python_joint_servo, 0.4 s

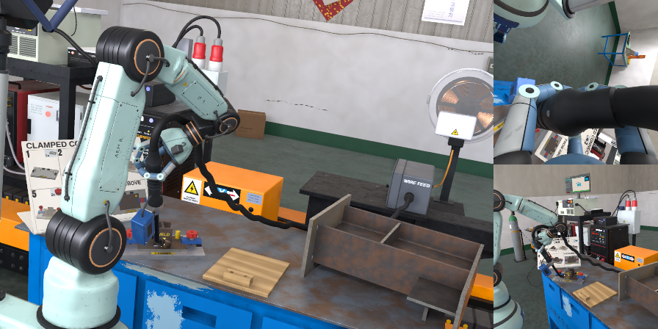R joints 14 4 113 33 102 -108, 272 68 1238, -46 65 -60, 23 74 63, 1, tips 0 -11 132, 6 3 131, -7 2 131. Torso joints 322. Base. Camera -810 -604 1624, 91 32 -26, 36 -92 13
arm.servo_j([0.245, 0.074, 1.973, 0.572, 1.787, -1.878])
arm.gripper.move(0.001)
arm.move_thumb(0.000, -0.011, 0.132)
arm.move_index(0.006, 0.003, 0.131)
arm.move_middle(-0.007, 0.002, 0.131)
torso.move(0.322)
base.move(0.000, 0.000, 0.000)

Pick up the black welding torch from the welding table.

arm.servo_j([0.181, 0.178, 1.905, 0.614, 1.850, -1.744])
arm.gripper.move(0.030)
arm.move_thumb(0.000, -0.026, 0.133)
arm.move_index(0.019, 0.011, 0.132)
arm.move_middle(-0.019, 0.011, 0.132)
